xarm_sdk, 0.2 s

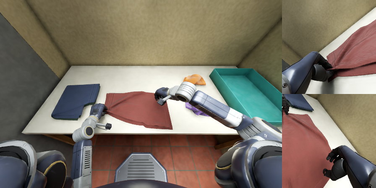R 456 -122 101, 0 0 -100, 88 47 0, 31, tips 15 24 124, 21 70 125, 4 70 125, -12 71 122, -27 72 109. L 432 248 27, 46 0 -89, -89 1 -46, 0, tips 16 -39 124, 21 -51 126, 5 -49 126, -12 -47 122, -28 -49 109. Base. Head 0 52. Camera 108 -1 621, 62 0 -79, 0 -100 0
right.set_servo_cartesian([455.8, -121.8, 101.2, -179.8, -0.1, 118.2])
right.set_gripper_position(273)
right.move_thumb(15.1, 24.0, 124.4)
right.move_index(21.0, 69.6, 125.1)
right.move_middle(4.1, 70.0, 125.3)
right.move_ring(-12.4, 70.6, 121.5)
right.move_little(-27.5, 72.4, 109.0)
left.set_servo_cartesian([432.3, 248.3, 26.6, -152.8, 0.0, -90.4])
left.set_gripper_position(0)
left.move_thumb(15.8, -38.9, 124.5)
left.move_index(21.4, -51.1, 125.9)
left.move_middle(5.0, -49.3, 126.1)
left.move_ring(-12.4, -47.2, 121.7)
left.move_little(-27.9, -49.4, 109.3)
base.move(0.0, 0.0, 0.0)
head.move(0.0, 51.7)

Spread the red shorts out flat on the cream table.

right.set_servo_cartesian([455.6, -121.7, 101.3, -179.8, -0.1, 118.2])
right.set_gripper_position(272)
right.move_thumb(14.8, 24.0, 124.1)
right.move_index(21.0, 69.8, 125.2)
right.move_middle(4.1, 69.4, 125.5)
right.move_ring(-12.5, 70.4, 121.5)
right.move_little(-27.4, 72.2, 109.0)
left.set_servo_cartesian([429.6, 248.9, 25.4, -151.4, 0.0, -90.4])
left.move_thumb(20.1, -77.5, 103.3)
left.move_index(18.4, -26.5, 113.7)
left.move_middle(5.0, -36.7, 118.8)
left.move_ring(-12.4, -47.7, 121.6)
left.move_little(-27.6, -49.8, 109.3)
base.move(-0.2, 0.1, 0.0)
